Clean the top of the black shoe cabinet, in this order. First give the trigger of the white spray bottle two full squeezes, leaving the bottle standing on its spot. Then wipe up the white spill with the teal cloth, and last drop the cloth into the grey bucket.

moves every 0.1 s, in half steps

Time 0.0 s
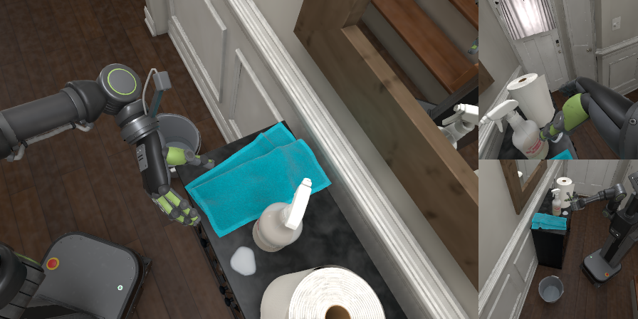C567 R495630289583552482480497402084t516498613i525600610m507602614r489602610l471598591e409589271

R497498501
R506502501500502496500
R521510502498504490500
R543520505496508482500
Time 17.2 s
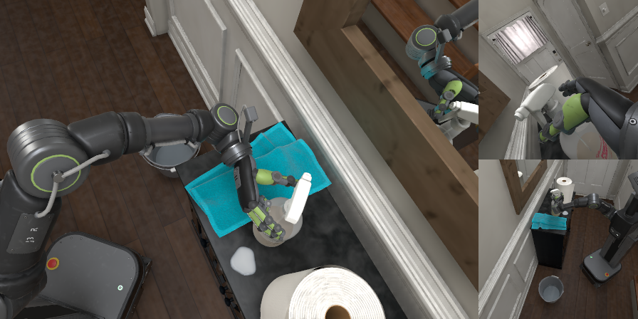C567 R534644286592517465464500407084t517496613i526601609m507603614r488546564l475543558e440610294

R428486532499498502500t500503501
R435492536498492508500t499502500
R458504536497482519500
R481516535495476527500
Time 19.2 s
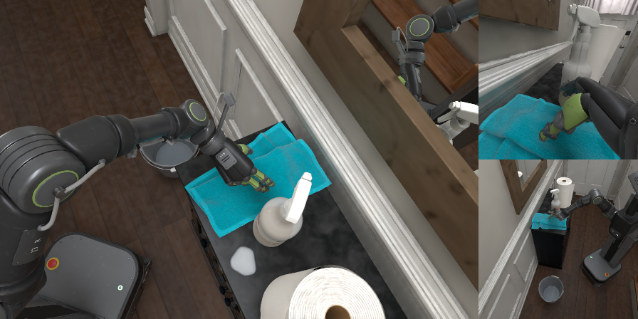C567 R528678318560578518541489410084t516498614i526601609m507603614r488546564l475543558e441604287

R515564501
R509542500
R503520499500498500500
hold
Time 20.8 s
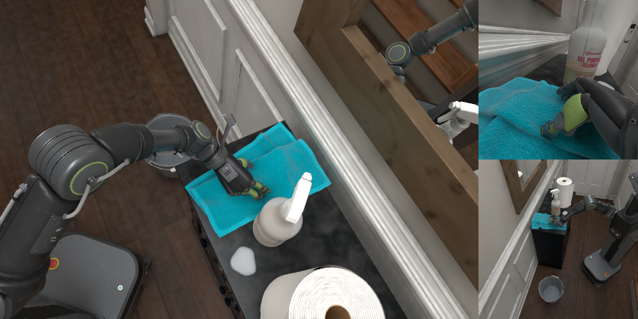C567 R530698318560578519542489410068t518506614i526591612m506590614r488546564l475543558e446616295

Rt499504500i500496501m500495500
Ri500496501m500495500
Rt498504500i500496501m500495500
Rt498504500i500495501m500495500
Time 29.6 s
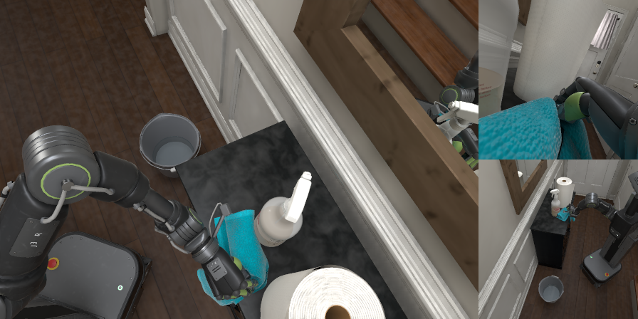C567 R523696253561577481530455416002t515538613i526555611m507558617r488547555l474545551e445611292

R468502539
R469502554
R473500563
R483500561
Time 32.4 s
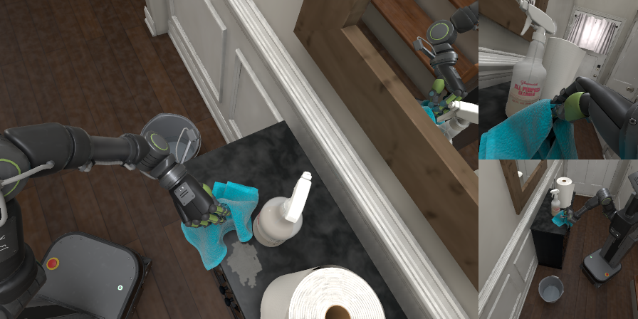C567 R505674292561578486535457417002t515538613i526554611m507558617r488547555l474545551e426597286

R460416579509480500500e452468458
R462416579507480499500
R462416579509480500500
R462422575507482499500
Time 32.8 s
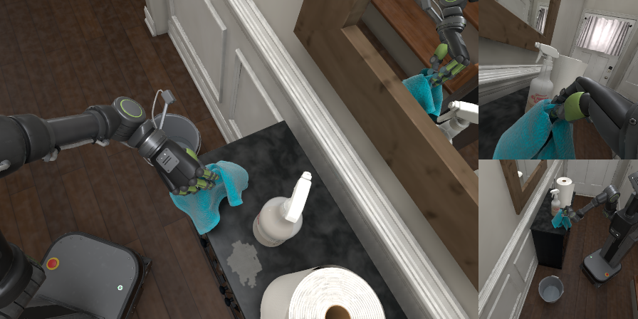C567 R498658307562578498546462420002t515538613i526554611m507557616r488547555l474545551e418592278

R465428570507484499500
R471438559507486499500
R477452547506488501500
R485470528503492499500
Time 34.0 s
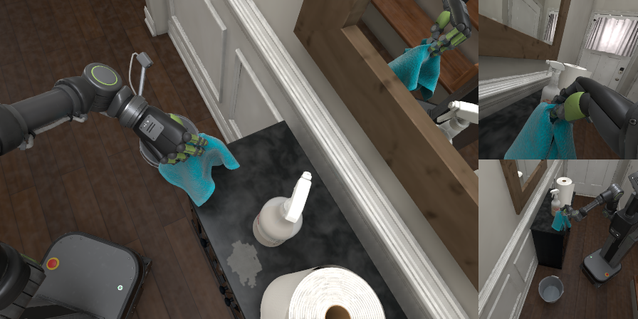C567 R493647319562578507553465423002t515538613i526554611m507557616r488547555l474545551e414590274

hold
hold
hold
hold
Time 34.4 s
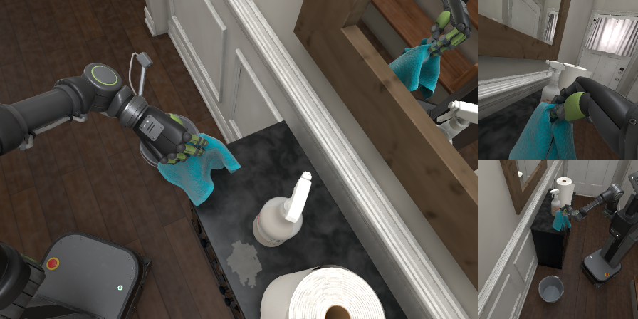C567 R493647319562578507553465423002t515538613i526554611m507557616r488547555l474545551e414590274

hold
hold
hold
hold
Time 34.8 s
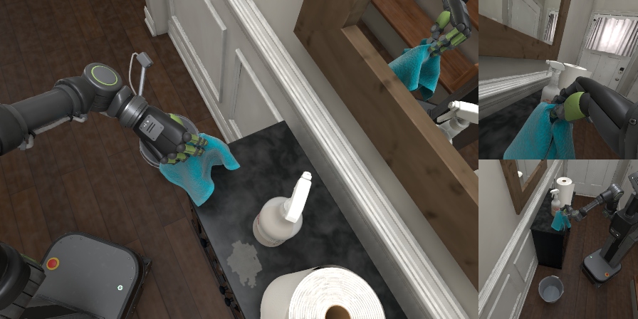C567 R493647319562578507553465423002t515538613i526554611m507557616r488547555l474545551e414590274

R488500518502494501500
R477502538502490501500
R466504563502484501500
R458504579501480503500e490512527
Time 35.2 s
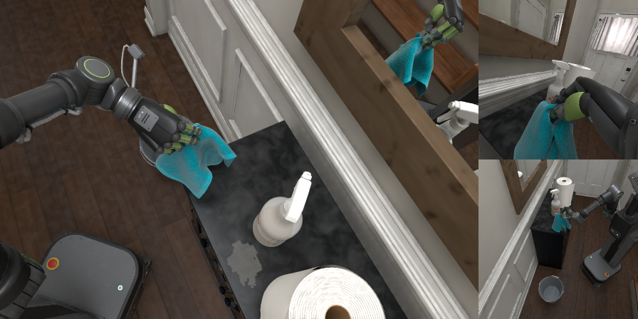C567 R489648327561578512559466426002t515538614i526554611m507557616r488547555l474545551e414590275

R452506594501476503500e493514530
R447506599501474503500e510514528
R446508601502472501500e516516529
R449506600504474502500e510518532
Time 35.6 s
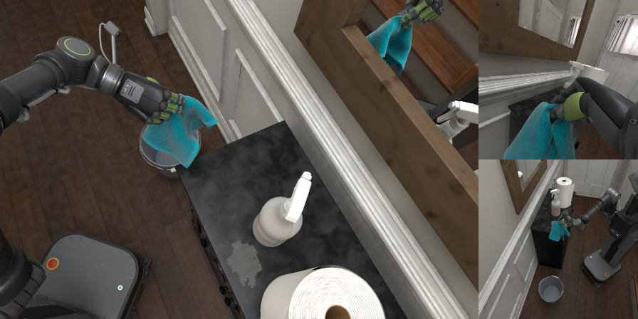C567 R479649346557579523570467437002t515538614i525554611m507557616r488547555l474545551e415593281

R449508600504472502500e498522538
R448510601503472504500e507524538
R449514600501470503500e516526538
R450518598503470504500
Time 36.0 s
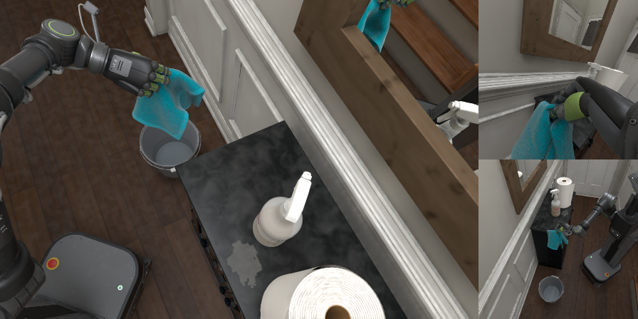C567 R469652366550580533581469451002t515537614i525554611m507556616r488547555l474545551e416598289

R451522596504468502500
R451524596504468502500
R451524596504466502500
R450526598503466504500
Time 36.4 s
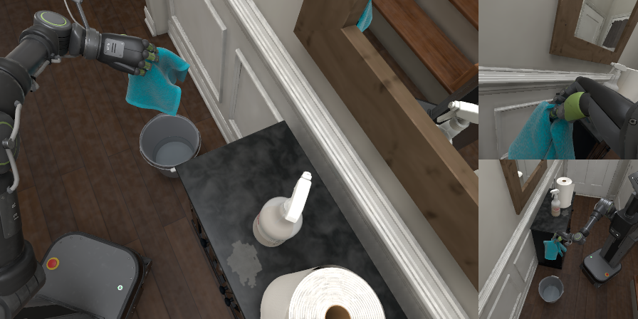C567 R460657385541580544590472468002t515537614i525554611m507556616r488547555l474545551e416605297

R450526598504466502500
R451528596504468502500e508558540
R454532594504468502500
R459538585503470504500m496474484
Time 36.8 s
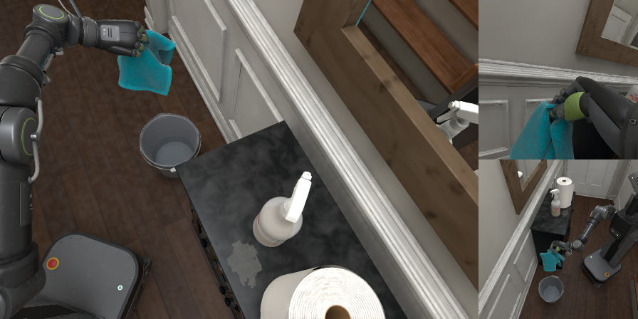C567 R451663404529580552596474487002t516537614i525554611m507556616r488547555l474545551e417617305

R467546571504474502500
R471552555504480502500
R480550537503486499500
R487542525502490501500
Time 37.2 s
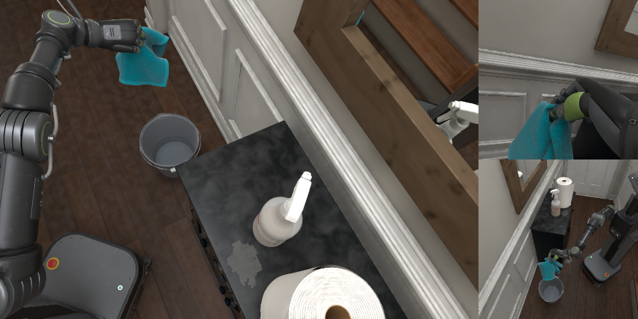C567 R446673414522580556597475498002t516537614i525554611m507556616r488547555l474545551e416629311

R493526512
hold
hold
hold
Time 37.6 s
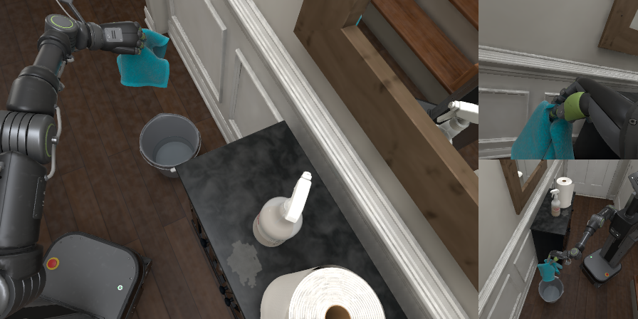C567 R445676415521580557597475499002t516537614i525554611m507556616r488547555l474545551e416632312

hold
hold
R501498498
hold
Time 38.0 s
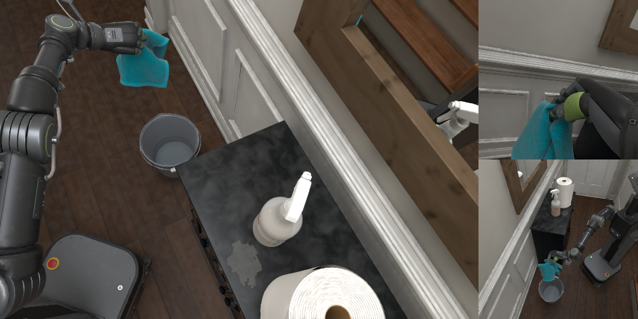C567 R445676415521580557597475499002t516537614i525554611m507556616r488547555l474545551e416632312

hold
hold
hold
hold
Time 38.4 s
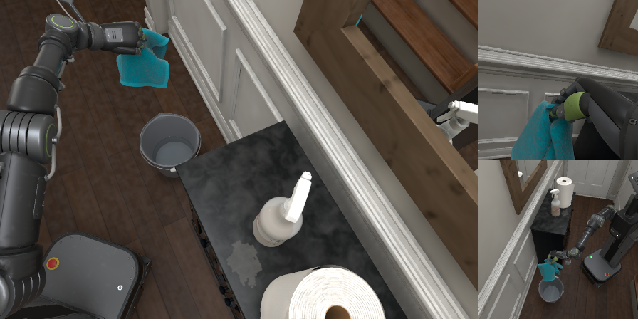C567 R445676415521580557597475499002t516537614i525554611m507556616r488547555l474545551e416632312

hold
hold
hold
hold
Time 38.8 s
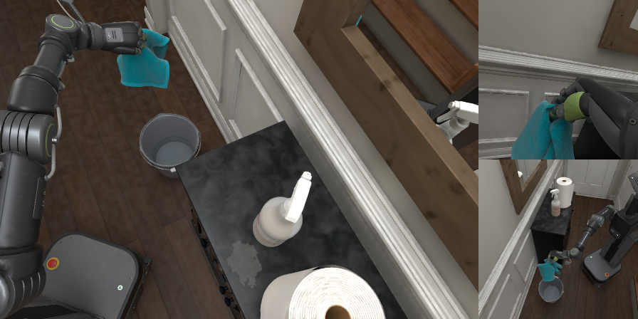C567 R445676415521580557597475499002t516537614i525554611m507556616r488547555l474545551e416632312

hold
hold
hold
hold
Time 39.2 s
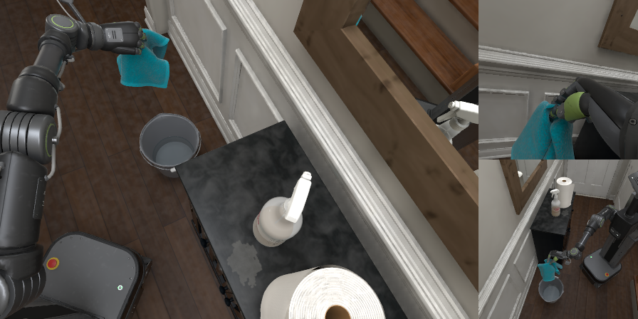C567 R445676415521580557597475499002t516537614i525554611m507556616r488547555l474545551e416632312

hold
hold
hold
R499500497
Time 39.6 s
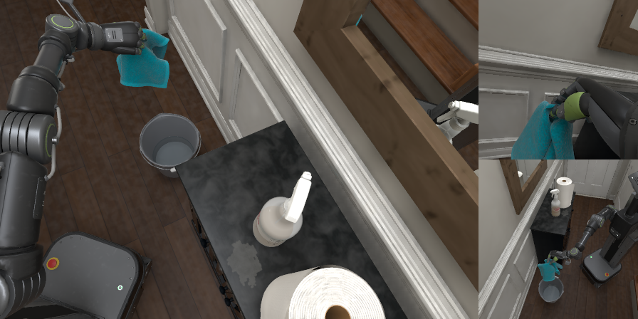C567 R445676415521580557597475499002t516537614i525554611m507556616r488547555l474545551e416632312

R499508497e498510499
R499516497e499518502
R498524499e497528501
R498528499e500532500
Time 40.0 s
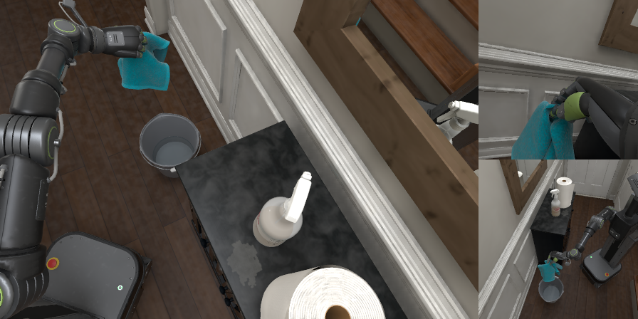C567 R445679415521580557597475499002t516537614i525554611m507556616r488547555l474545551e416635312

R498536499e500540500
R499542497e500546500
R501548498e500550500
R498556499e499556502
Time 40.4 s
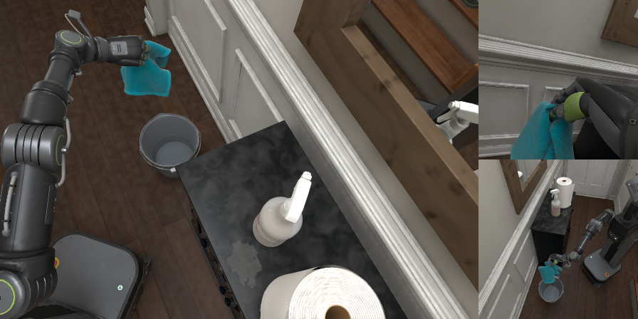C567 R445687415521580556597475499002t516537614i525554611m507556616r488547555l474545551e416643312

R498558499e501556503
R498556499e502554501
R499548497e500550500
R499548497e500550500
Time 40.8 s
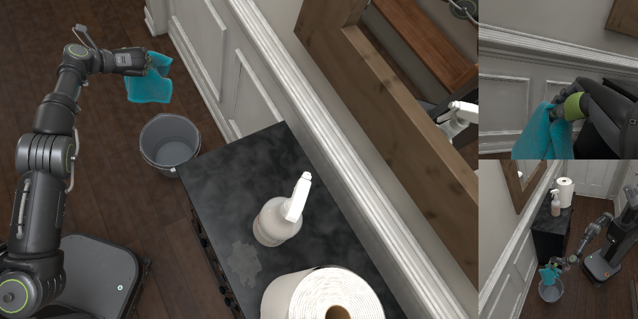C567 R445699415521580556597475499002t516537614i525554611m507556616r488547555l474545551e416654312

R498546499e500550500
R498548499e500550500
R498546499e500548500
R499544497e500546500
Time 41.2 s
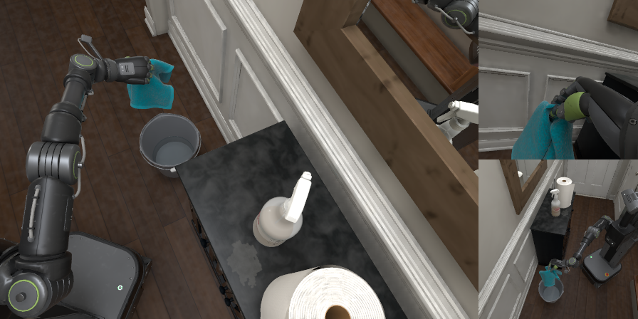C567 R445709415521580557597475499002t516537614i525554611m507556616r488547555l474545551e416663312

R499544497e500548500
R499546497e500552500
R498550499e502554501
R498550499e502554501
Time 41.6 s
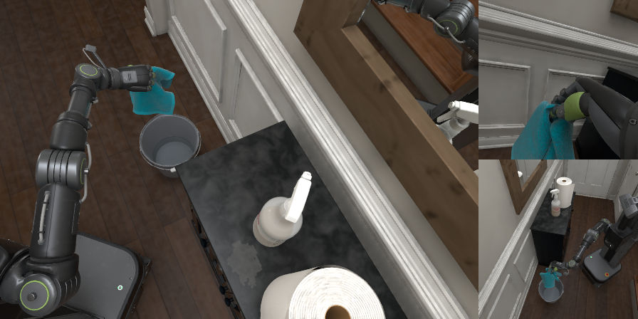C567 R445719415521580557597475499002t516537614i525554611m507556616r488547555l474545551e416673312

R500552500e500554500
R500548500e500550500
R498544499e500548500
R498544499e500548500
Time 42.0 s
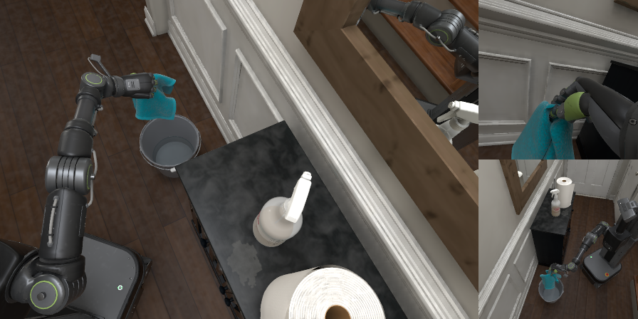C567 R445727415521580557597475499002t516537614i525554611m507556616r488547555l474545551e416683312

R499546497e500548500
R499548497e500550500
R498548499e500550500
R498548499e500552500
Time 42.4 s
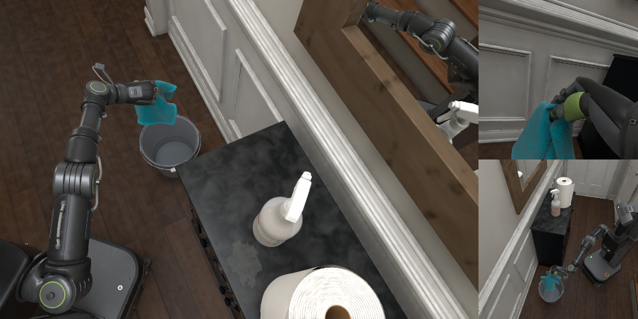C567 R445737415521580557597475499002t516537614i525554611m507556616r488547555l474545551e416692312

R498550499e500552500
R498548499e500550500
R498546499e500550500
R500546500e500550500
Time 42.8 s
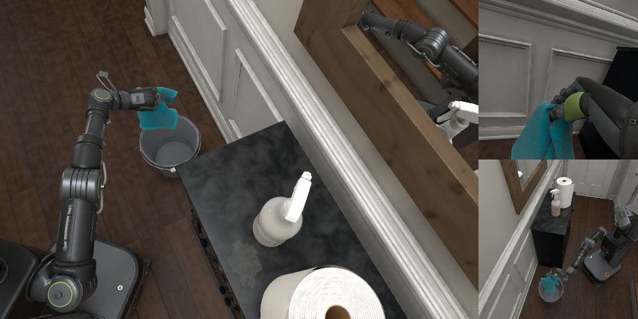C567 R445748415521580557597475499002t516537614i525554611m507556616r488547555l474545551e416702312

R501546498e500548500
R499546497e500548500
R498546499e500550500
R498546499e500550500
